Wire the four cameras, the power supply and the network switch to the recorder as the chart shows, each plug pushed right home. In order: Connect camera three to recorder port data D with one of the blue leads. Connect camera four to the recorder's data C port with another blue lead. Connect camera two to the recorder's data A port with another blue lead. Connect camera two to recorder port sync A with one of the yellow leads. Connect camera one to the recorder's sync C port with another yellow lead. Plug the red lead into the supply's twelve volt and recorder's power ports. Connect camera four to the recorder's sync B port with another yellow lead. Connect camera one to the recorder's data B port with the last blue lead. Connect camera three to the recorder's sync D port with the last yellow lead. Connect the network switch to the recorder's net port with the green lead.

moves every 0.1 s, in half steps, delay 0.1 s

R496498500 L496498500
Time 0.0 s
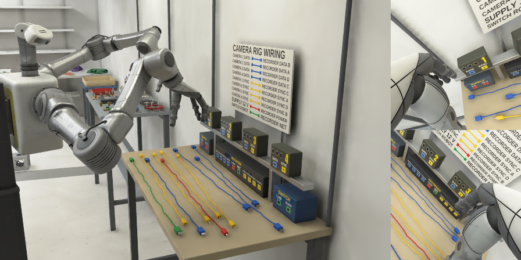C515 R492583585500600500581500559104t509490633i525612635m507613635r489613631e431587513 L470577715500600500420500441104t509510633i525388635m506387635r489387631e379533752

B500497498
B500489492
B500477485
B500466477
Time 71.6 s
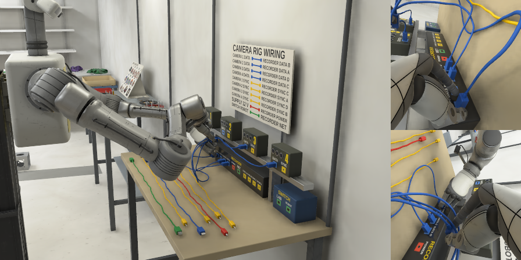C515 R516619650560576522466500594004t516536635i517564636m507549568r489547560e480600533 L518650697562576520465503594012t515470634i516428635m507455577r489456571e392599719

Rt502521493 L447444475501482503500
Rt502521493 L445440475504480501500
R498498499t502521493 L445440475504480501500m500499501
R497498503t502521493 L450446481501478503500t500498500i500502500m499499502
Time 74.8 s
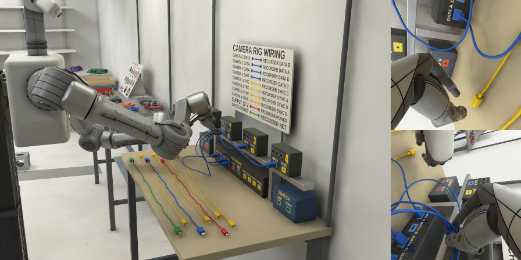C515 R522621681560576524467497594004t516536635i517564636m507549567r489547559e478594563 L479650715482577562404500471009t516468634i517431635m507453581r489457571e381630691

Rt502521493
Rt502521493
R498498499502500501500t502521493
R499498502t502521493
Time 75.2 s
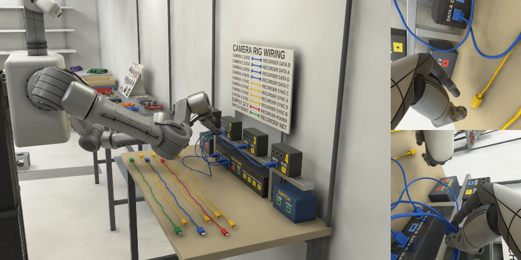C515 R522621681560576524467496594004t516536635i519564637m507549568r489547560e478595563 L479650715482577562404500472009t516468634i517431635m507453581r489457571e381630691

R501496503501502503500t502521493
R506496502t502521493
R507498503502500501500t502521493
R508498501t502521493
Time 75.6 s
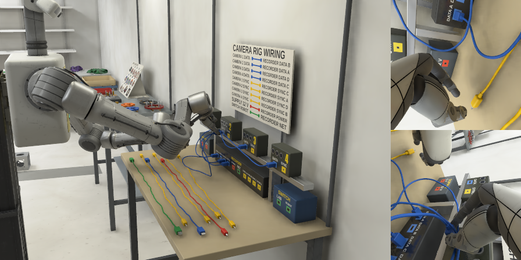C515 R523621682559577524467495594004t516536635i519564637m507549568r489547560e478594564 L479650715482577562404500472009t516468634i517431635m507453581r489457571e381630691

R508498501t503523492i502478491
R508498501t503527490i502474489
Rt503530488i503471487
Rt504534486i503468484
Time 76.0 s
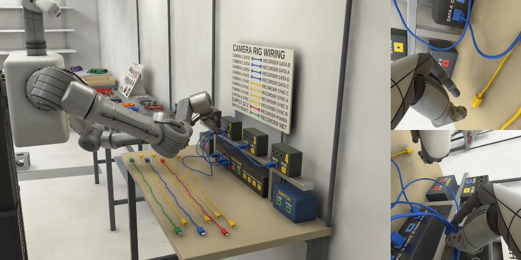C515 R524620682559577525467495594004t516536635i521563636m507549568r489547560e478593565 L479650714482577562404500472009t516468634i517431635m507453581r489457571e381630691

Rt505537483i503465481
Rt505540481i506462479
Rt505540480
Rt505541480
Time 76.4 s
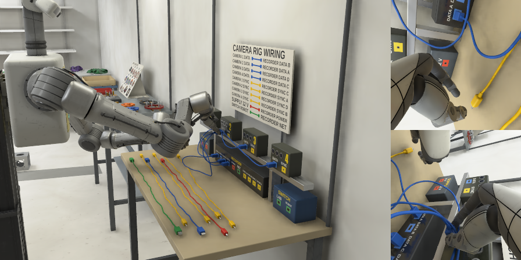C515 R523620683559577525467495594004t516536635i518563636m507549568r489547560e478593565 L479650715482577562404500472009t516468634i517431635m507453581r489457571e381630691

Rt505540481
R506500500t505540481
R508500501t505540481
R513502501t505540481
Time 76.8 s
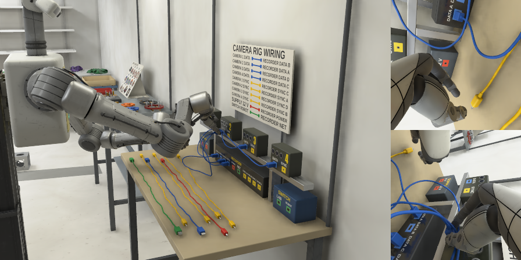C515 R524620683559577525467495594003t516536635i518563636m507549568r489547560e478593565 L479650715482577562404500472009t516468634i517431635m507453581r489457571e381630691

R515502501t505540481
R518502503t505540481
R518502503t505540481
R515502501t505540481
